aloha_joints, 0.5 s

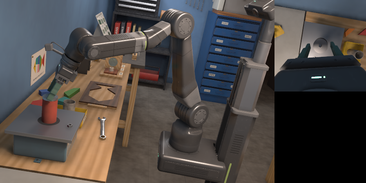R joints -38 32 66 -10 58 -158, 617 308 221, 40 13 -91, 32 -95 0, 70. Torso joints 347. Base. Camera 269 1303 648, 4 -94 -34, -98 -10 16
[-0.656, 0.564, 1.158, -0.168, 1.007, -2.753, 0.63, 0.347, 0.000, 0.000, 0.000]

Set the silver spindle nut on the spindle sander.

[-0.696, 0.588, 0.989, -0.057, 1.421, -2.822, 0.27, 0.347, 0.000, 0.000, 0.000]
